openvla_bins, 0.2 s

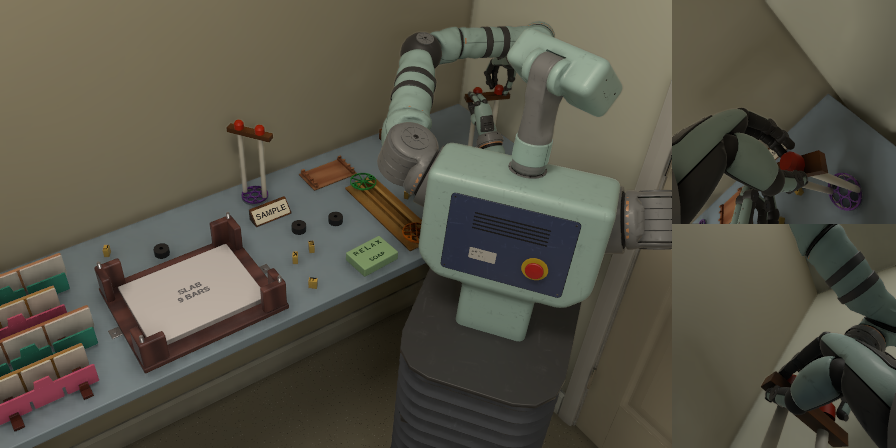R 342 -320 1921, -23 -64 73, 1 -75 -66, 1, tips 12 29 104, 13 48 106, 6 38 52. L 415 -346 1917, 0 75 66, 58 54 -61, 27, tips 13 -20 105, 20 -59 105, 6 -59 105. Base. Camera 1221, 0 -75 -66

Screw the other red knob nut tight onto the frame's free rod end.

128 128 128 128 128 128 0 128 128 128 128 128 128 128 128 128 127 127 127 128 129 129 43 128 126 127 128 131 128 128 128 128 128 128 128
